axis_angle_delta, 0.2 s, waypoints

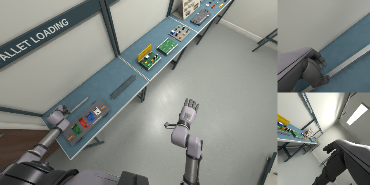R 418 -251 267, 50 -33 -80, 83 -10 56, 96, tips 15 -12 123, 26 105 124, 5 106 125, -16 106 122, -40 102 103. L 239 642 53, 0 0 -100, -51 -86 0, 30, tips 14 -25 124, 22 -69 125, 5 -70 125, -11 -40 66, -27 -37 60. Base. Camera 215 12 913, 35 8 -93, 22 -98 0

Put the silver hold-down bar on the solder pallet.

right position: 0.0 0.0 0.0
left position: -0.1 -0.1 -1.1; rotation: 1.00 0.02 0.01 0.4; thumb: 0.0 0.0 0.0; index: 0.0 0.0 0.0; ring: 0.0 0.0 0.0; little: 0.0 0.0 0.0
base: 0.0 0.0 0.0
